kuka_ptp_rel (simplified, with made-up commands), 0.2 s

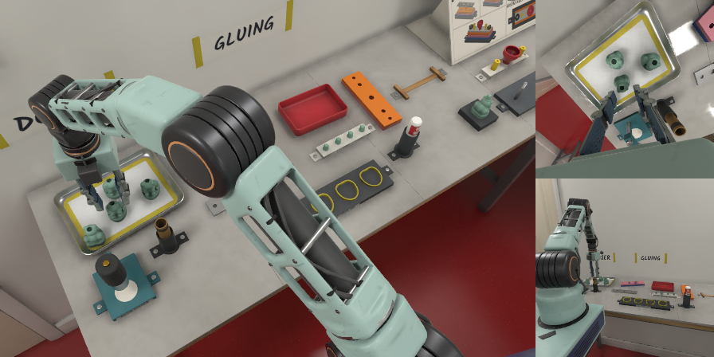R joints -17 49 7 72 -6 60 39, 600 219 84, -1 0 -100, -25 -97 0, 40. Torso joints 330. Base. Camera 37 204 906, 45 -29 -84, -52 -85 1

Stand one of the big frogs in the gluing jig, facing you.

PTP_REL {A1 -0.01, A2 0.39, A3 -0.03, A4 -0.49, A5 -0.01, A6 0.13, A7 -0.05}
